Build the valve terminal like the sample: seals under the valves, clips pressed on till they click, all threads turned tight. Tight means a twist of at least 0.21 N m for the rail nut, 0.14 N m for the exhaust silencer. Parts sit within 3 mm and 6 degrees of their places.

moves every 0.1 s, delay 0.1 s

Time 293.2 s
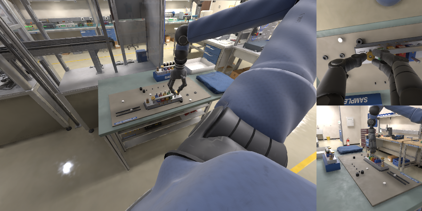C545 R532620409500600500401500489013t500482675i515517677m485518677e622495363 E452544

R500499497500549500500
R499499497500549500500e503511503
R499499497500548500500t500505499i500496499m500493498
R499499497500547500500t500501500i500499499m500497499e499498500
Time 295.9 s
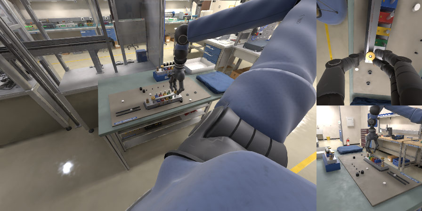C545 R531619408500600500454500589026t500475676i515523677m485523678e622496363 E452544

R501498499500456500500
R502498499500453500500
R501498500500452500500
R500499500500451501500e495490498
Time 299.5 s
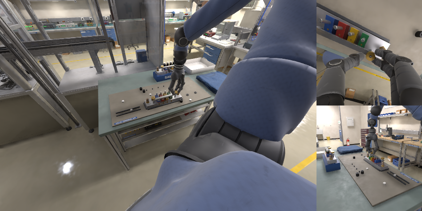C545 R531620408500600500572500569026t500475677i515524678m485523678e599463356 E452544

Ri500494500m500495500
Rt500502499i500498499m500498500
Rt500507497i500495498m500495498
Rt500511495i500492496m500492497
R499498499500504500500t500509496
R499498499500510500500t500510496i500492497m500492497
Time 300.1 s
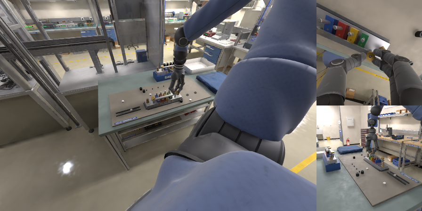C545 R531620408500600500572500569017t500481676i515520678m485521678e599463356 E452544

R499498499500521500500t500510496i500492497m500491497
R499499499500534500500t500511496i500491497m500489496e506509505
R500499500500544500500
R500500500501548500500t500505499i500495499m500493498
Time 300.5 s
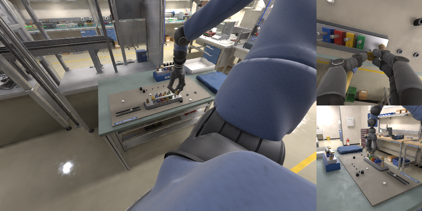C545 R530620409500600500590500544012t500484675i515517677m485519677e600465357 E452544

R500500500501549500500t500501500i500499500m500498499
R500501500500549500500t500499501i500501501m500499500
R501501500500549500500e508514506
R501501500500549499500
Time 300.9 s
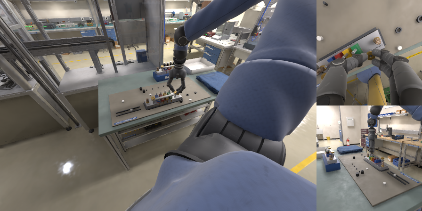C545 R530619410499600500597501475010t500484675i515516677m485518677e605470358 E452544

R501501499500549499500
R501501499500549500500
R502501499500549500500
R502501499500549500500e509514505
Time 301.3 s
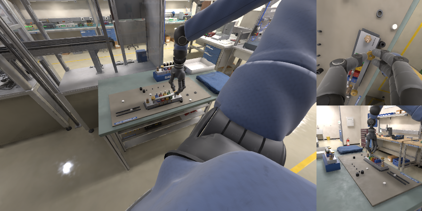C545 R531619410500600500557500418011t500484675i515517677m485518677e609475359 E452544

R501501499500550500500
R501501498500550500500
R502501498500549500500
R502501498500549500500e507513503
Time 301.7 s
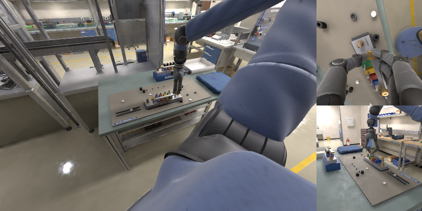C545 R531620410500600500488500401011t500484675i515517677m485518677e613480360 E452544

R501501497500549499500
R501501497500550499500
R501501497500549500500m500499500
R501501497500549500500
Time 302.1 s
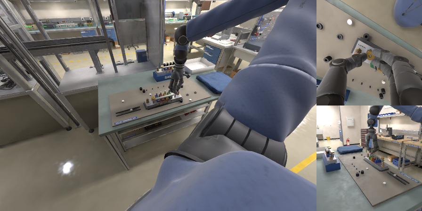C545 R532619410500600500426500433012t500483676i515517677m485518677e616484361 E452544

R501501497500549500500
R500501497500549500500e506512503
R500501497500549500500
R499501497500549500500
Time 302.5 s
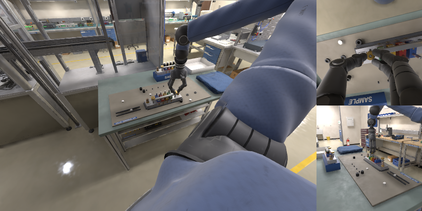C545 R532619409500600500400500498012t500483676i515517677m485518677e620489361 E452544

R499501497500550500500t500502500i500498500m500498500
R499501497500549500500
R498501497500548500500e503511504
R499501497500540500500
